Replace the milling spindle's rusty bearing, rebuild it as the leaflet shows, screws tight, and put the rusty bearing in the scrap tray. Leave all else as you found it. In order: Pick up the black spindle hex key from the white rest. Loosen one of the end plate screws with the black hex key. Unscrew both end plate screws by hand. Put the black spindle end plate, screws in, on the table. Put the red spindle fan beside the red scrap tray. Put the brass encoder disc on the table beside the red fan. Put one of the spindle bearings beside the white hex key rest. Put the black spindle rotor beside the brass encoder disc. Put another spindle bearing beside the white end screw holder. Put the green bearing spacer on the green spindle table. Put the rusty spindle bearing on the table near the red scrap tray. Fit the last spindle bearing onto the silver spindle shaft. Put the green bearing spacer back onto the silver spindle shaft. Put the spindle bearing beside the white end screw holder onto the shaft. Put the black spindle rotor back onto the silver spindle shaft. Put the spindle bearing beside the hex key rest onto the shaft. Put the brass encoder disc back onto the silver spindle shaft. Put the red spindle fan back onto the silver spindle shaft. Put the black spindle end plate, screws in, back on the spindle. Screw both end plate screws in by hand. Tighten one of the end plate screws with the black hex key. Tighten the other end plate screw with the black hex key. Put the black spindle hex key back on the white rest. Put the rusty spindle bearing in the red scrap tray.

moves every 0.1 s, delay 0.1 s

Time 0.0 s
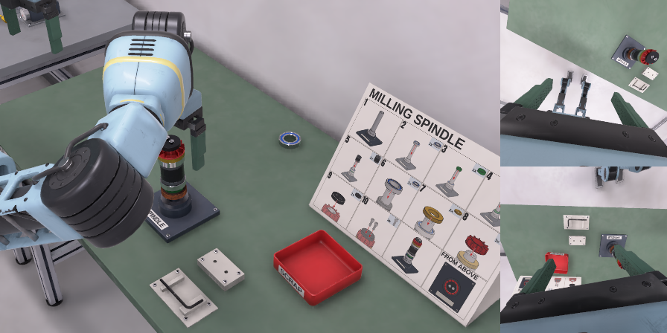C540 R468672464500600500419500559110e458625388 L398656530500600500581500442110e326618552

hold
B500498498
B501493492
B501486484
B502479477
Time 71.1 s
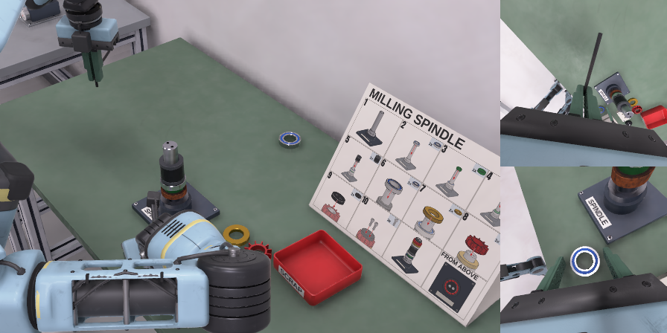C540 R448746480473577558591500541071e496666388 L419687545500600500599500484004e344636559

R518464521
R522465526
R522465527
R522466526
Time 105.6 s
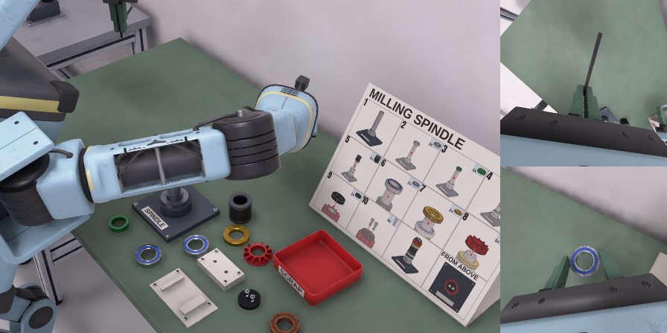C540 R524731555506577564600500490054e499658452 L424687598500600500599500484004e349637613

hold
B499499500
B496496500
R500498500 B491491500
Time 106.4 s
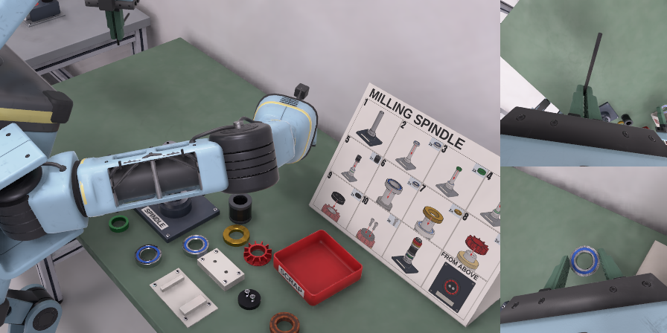C540 R523731545506577564600500490054e498657444 L423687587500600499599500484004e348637604

B468467500
B466466500
B466466500
B467467500
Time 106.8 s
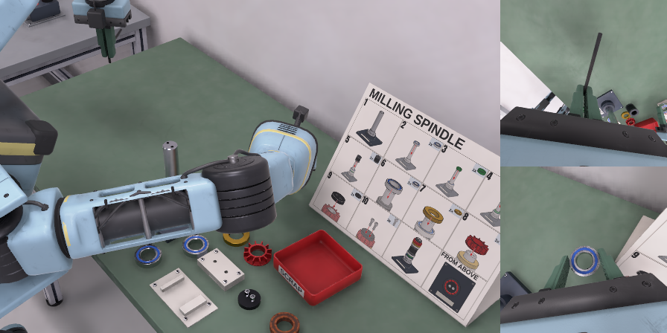C540 R521731525506577564600500490054e497657424 L422687567500600500599500484004e347637584

B470470500
B474474500
B480479500
B485485501
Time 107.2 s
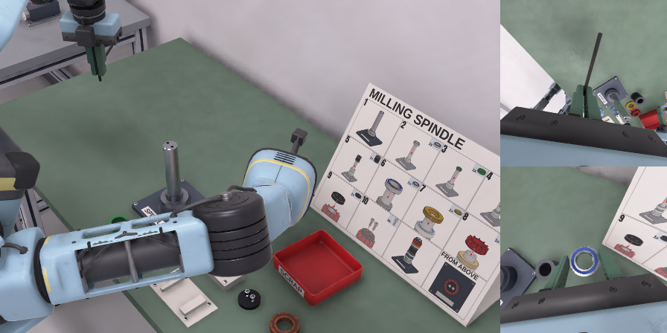C540 R520730506506577564600500490054e495657405 L420686548500600500599500484004e345637565

B491491500
hold
hold
hold
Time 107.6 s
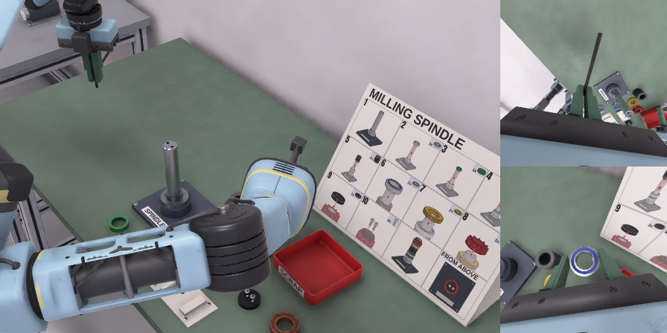C540 R519730502506577564600500490054e495657399 L419686544500600500599500484004e344637559

R500500500
hold
hold
hold
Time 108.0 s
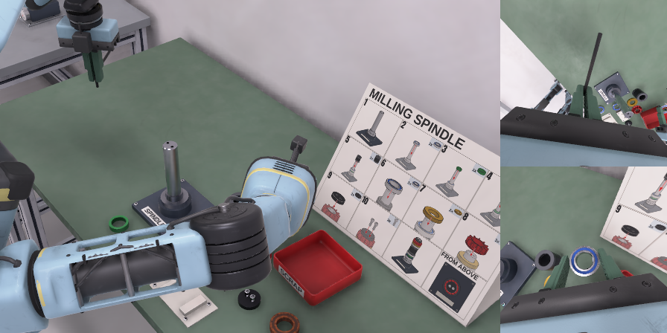C540 R519730502506577564600500490054e495657399 L420687544500600500599500484004e344637559

hold
R482486504500494500500
R463473508500488500500
R455467509500485500500
R455468509500484500500
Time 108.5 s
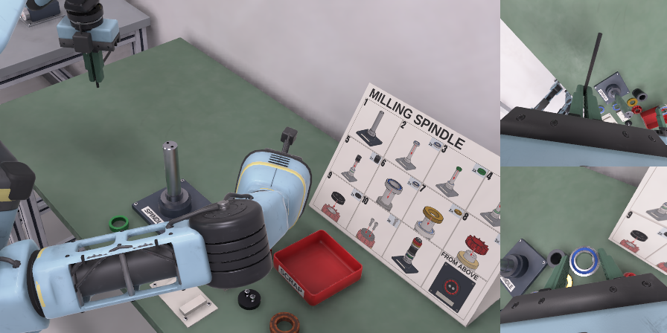C540 R512725504501577564600500499054e494654398 L420687544500600500599500484004e344637559

R456469509500485500500
R456469510500485501500
R456468509500485501500
R456469509500485500500e495486510
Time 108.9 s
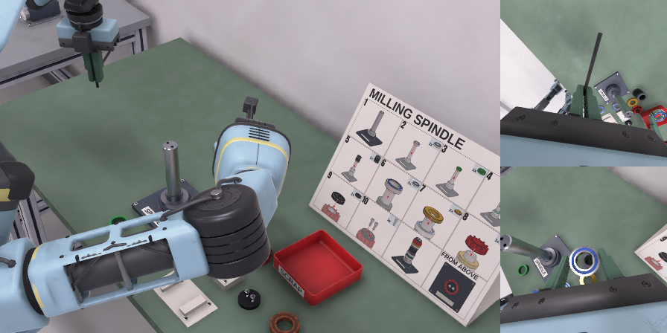C540 R493711508486577563598500522054e493649398 L420687544500600500599500484004e344637559

R454474509500487500500
R453480510500490500500
R452489511500494500500
R454498510
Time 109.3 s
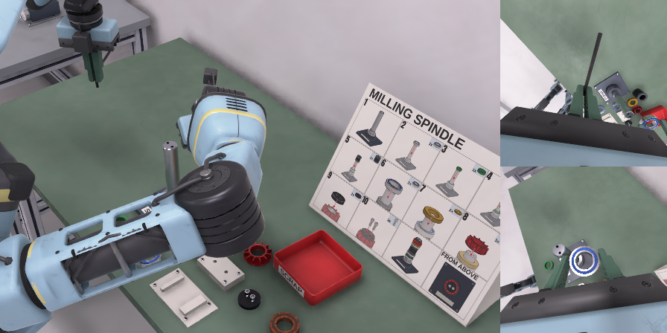C540 R473700512475577559592500540054e491643403 L420687544500600500599500484004e344637559

R469503506
R487503502
R497503500
R500503500
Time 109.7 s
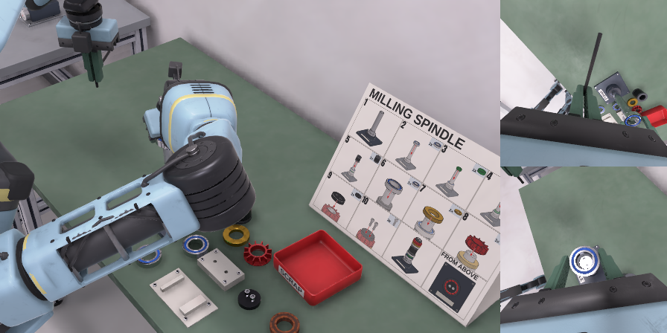C540 R459700515474577558591500542054e488639408 L419687544500600500599500484004e344637559

hold
hold
hold
hold
R501505500
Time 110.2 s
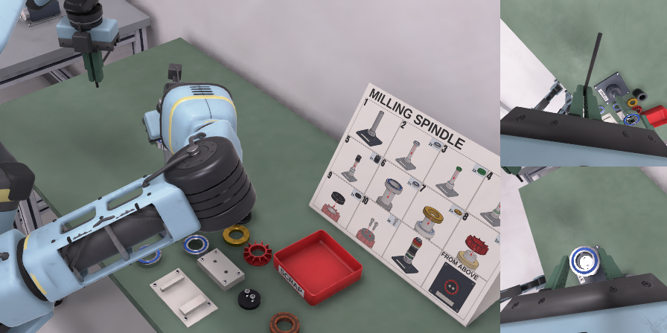C540 R459701515473577558591500542054e488639409 L420687544500600500599500484004e344637559

R502512499
R502520499
R501525500
R500531500e501511508
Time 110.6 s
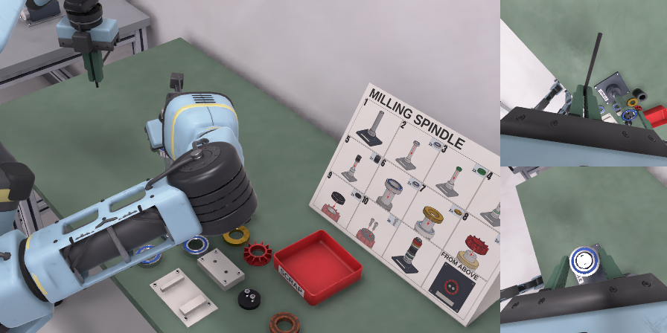C540 R459707515473577559591500542054e489641409 L420687544500600500599500484004e344637559

R501534500e501512508
R501535500e501515509
R501535500e501515508
R501534500e501516509
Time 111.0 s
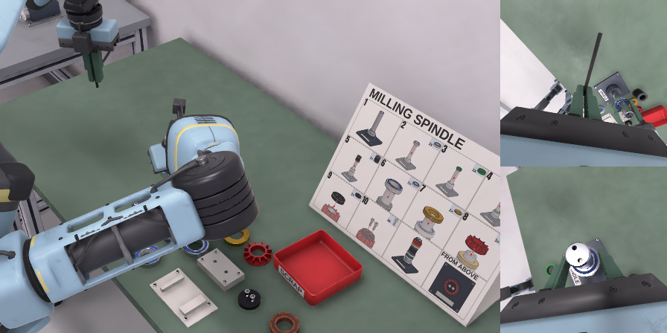C540 R459722515473577558591500542054e489647412 L419687544500600500599500484004e344637559

R501532500e500515508
R501525500e500513506
R501515500e500509504
R501506500e500503501
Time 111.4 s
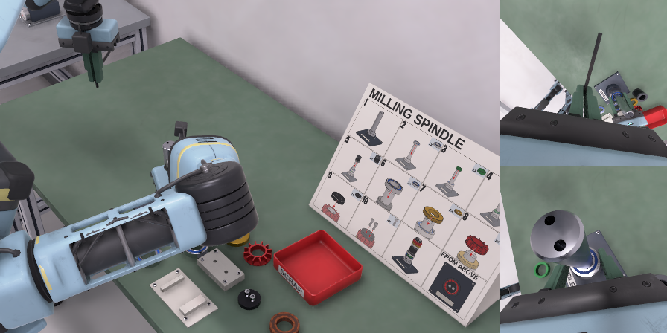C540 R459734515473577558591500542054e490654416 L420687544500600500599500484004e344637559

R501503500e500502501
Re500502501
hold
R501503500500500500517
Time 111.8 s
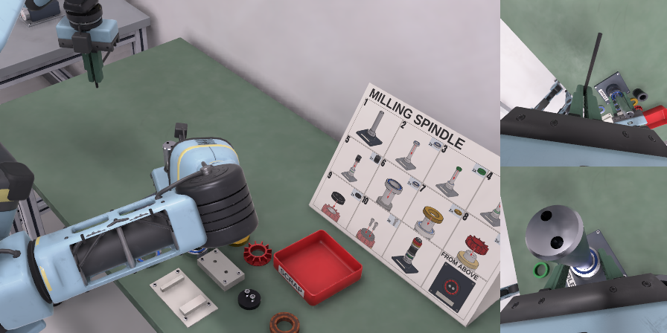C540 R459734515473576559591500542054e490655416 L419687544500600500599500484004e344637559

hold
hold
hold
R501498497
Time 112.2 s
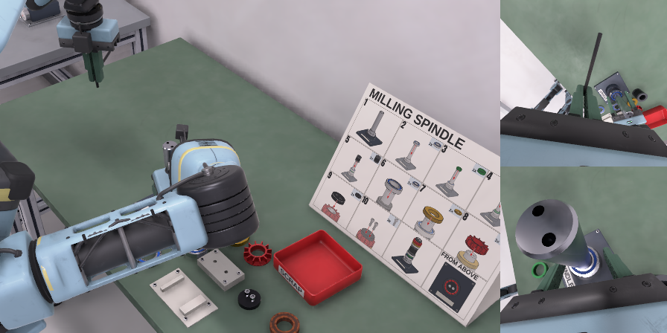C540 R459735515473576559591500542071e490656416 L420687544500600500599500484004e344637559

R508489481
R512481466e509484465
R495486464e503476473
R472496471499500500487e498480490
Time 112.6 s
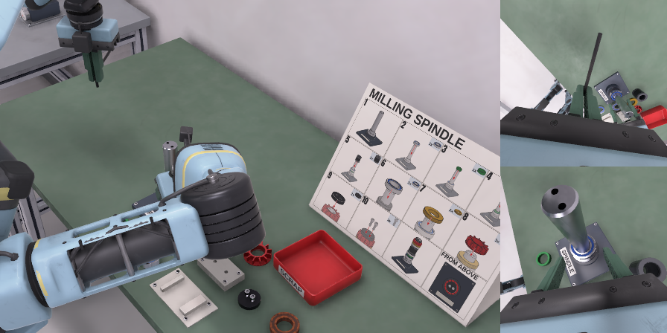C540 R463729505474576559591499541071e492652407 L420686544500600500599500484004e344637559

R460502478e499491496
R460501486e501501499
R461503496
R461502507
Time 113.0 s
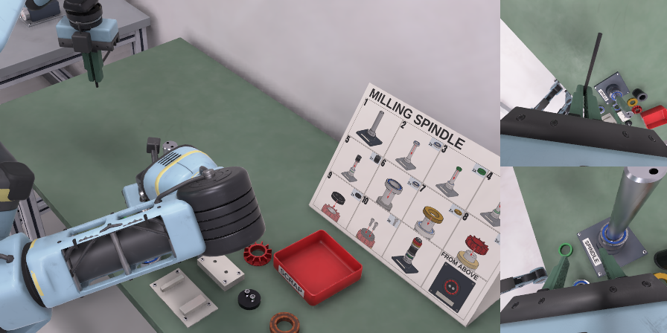C540 R446730497474577558591500541058e492647405 L419687544500600500599500484004e344637559

R462503515
R466508517e494519528
R478521512e496525521
R490531506e499531511
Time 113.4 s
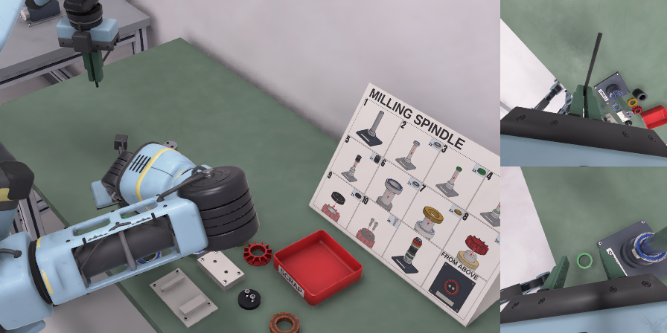C540 R431732503474577558591500541058e490656415 L419686544500600500599500484004e344637559

R497526501e499524506
R500510501501499500500
R500504500
hold
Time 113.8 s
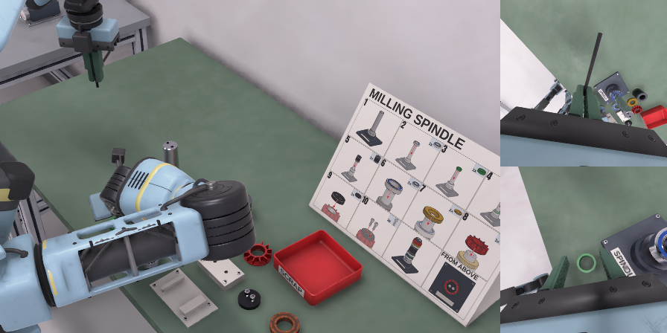C540 R429741503473576558591500542058e489664418 L420687544500600500599500484004e344637559

hold
hold
R500512500
R500522500
R500519499
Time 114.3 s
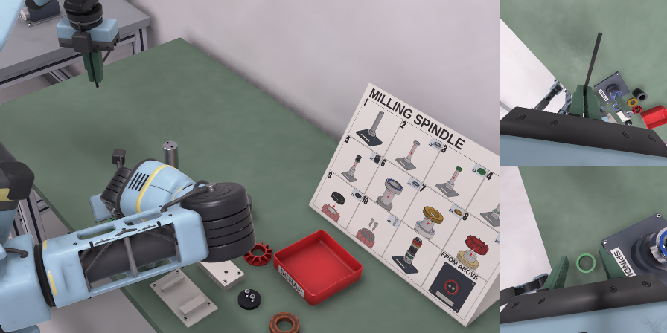C540 R429743503473576558591500542058e490667418 L419687544500600500599500484004e344637559

R500509500
hold
hold
R500500500500500500460
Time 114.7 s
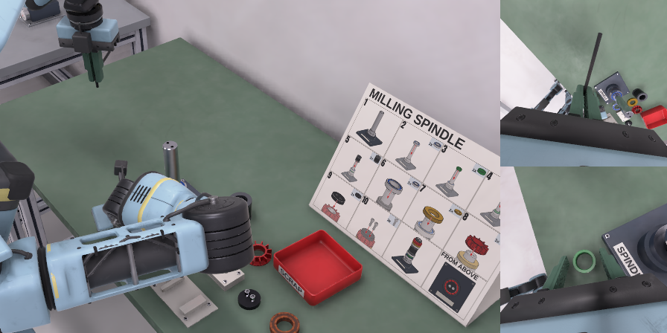C540 R430749503473576559591500542058e489672418 L420687544500600500599500484004e344637559

R500500500500500500460
R500500500500500500460
R500500500500500500460
hold
